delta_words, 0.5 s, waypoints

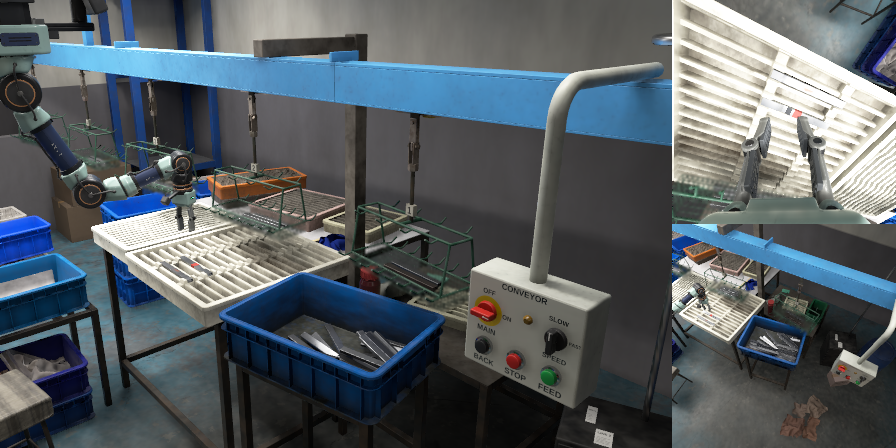R -534 690 1967, 0 100 0, -92 0 38, 34. Base. Camera 942, 0 33 94, 100 0 0

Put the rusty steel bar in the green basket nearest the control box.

R left 23 down 52 away 6 ccw 34
